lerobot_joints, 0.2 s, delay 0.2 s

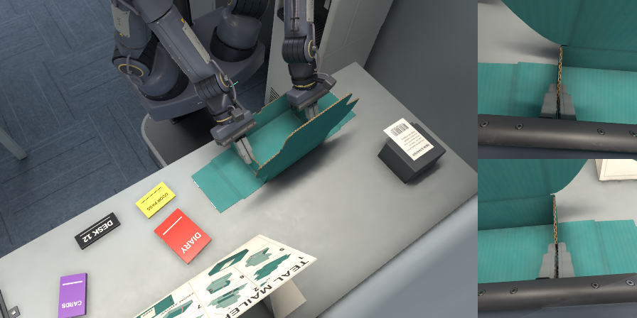R joints -44 29 -27 129 -127 21 137, 482 -109 805, 71 3 -71, 4 -100 0, 3. L joints -29 27 -12 115 -58 26 66, 495 115 804, 49 1 -87, 2 -100 0, 2. Torso joints 358. Base. Camera 857 -425 1689, -39 29 -88, 59 81 1
{"right_j1.pos": -44.1, "right_j2.pos": 28.8, "right_j3.pos": -27.3, "right_j4.pos": 128.7, "right_j5.pos": -127.1, "right_j6.pos": 20.7, "right_j7.pos": 136.9, "right_grip.pos": 2, "left_j1.pos": -29.1, "left_j2.pos": 27.5, "left_j3.pos": -11.9, "left_j4.pos": 115.3, "left_j5.pos": -57.7, "left_j6.pos": 25.9, "left_j7.pos": 65.9, "left_grip.pos": 2, "t1.pos": 358.0, "forward.pos": 0.0, "left.pos": 0.0, "turn_left.pos": 0.0}

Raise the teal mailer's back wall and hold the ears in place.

{"right_j1.pos": -55.0, "right_j2.pos": 34.6, "right_j3.pos": -42.3, "right_j4.pos": 124.4, "right_j5.pos": -110.4, "right_j6.pos": 7.3, "right_j7.pos": 124.4, "right_grip.pos": 1, "left_j1.pos": -28.8, "left_j2.pos": 28.2, "left_j3.pos": -11.8, "left_j4.pos": 115.2, "left_j5.pos": -57.5, "left_j6.pos": 25.5, "left_j7.pos": 65.7, "left_grip.pos": 3, "t1.pos": 357.3, "forward.pos": -0.1, "left.pos": 0.0, "turn_left.pos": 0.0}
